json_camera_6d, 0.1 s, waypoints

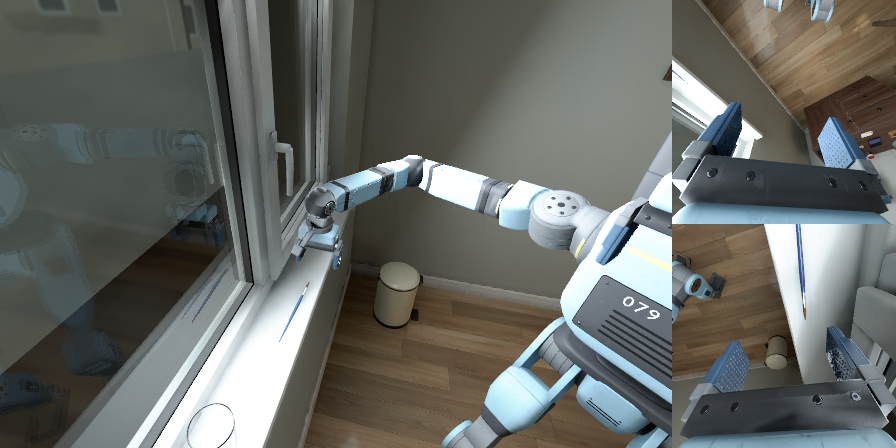R -48 93 867, -5 83 55, -96 -18 20, 94. L 342 56 324, -5 83 55, 54 49 -69, 94. Camera 702, 5 -83 -55
{"right": {"position": [-0.048, 0.093, 0.867], "rotation": [-0.264, 0.523, -0.810, -0.963, -0.184, 0.195], "gripper": 0.094}, "left": {"position": [0.342, 0.056, 0.324], "rotation": [0.842, -0.264, 0.471, 0.538, 0.487, -0.688], "gripper": 0.094}}

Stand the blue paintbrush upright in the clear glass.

{"right": {"position": [-0.058, 0.107, 0.860], "rotation": [-0.263, 0.523, -0.810, -0.964, -0.183, 0.195], "gripper": 0.051}, "left": {"position": [0.342, 0.055, 0.324], "rotation": [0.842, -0.264, 0.471, 0.538, 0.487, -0.688], "gripper": 0.094}}
